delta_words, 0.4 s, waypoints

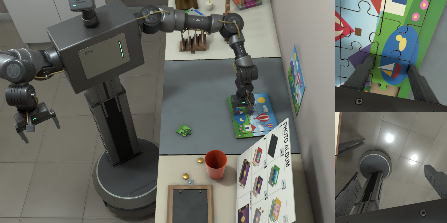R -551 1139 841, 0 100 0, -87 0 -49, 110. L 251 1636 1279, 0 100 0, -100 0 -8, 61. Base. Camera 2557, -6 78 62, 100 8 0

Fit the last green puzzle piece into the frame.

R right 0 L left 2 up 7 tipaway 0 B500500500
